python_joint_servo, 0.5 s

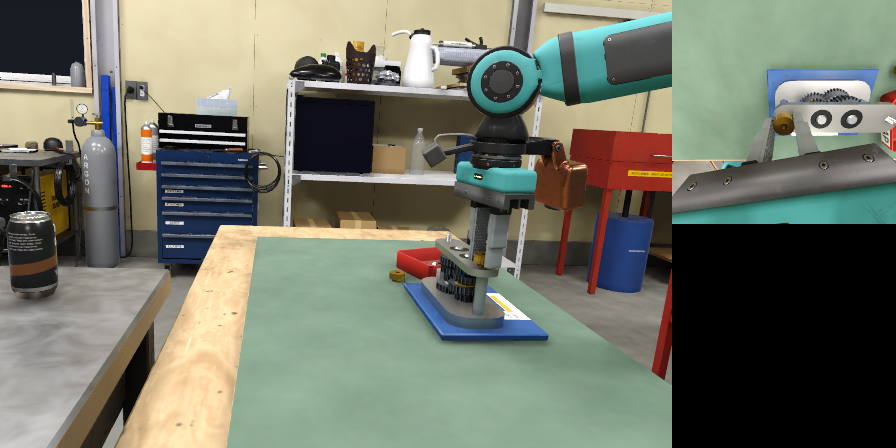R joints 48 2 102 0 77 138, 465 -457 923, 0 0 -100, -12 -99 0, 26. Camera 951 54 1098, -44 -87 -21, -90 44 5
arm.servo_j([0.845, 0.031, 1.774, -0.003, 1.335, 2.417])
arm.gripper.move(0.026)

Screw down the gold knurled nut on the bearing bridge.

arm.servo_j([0.845, 0.032, 1.772, -0.001, 1.338, 2.941])
arm.gripper.move(0.041)
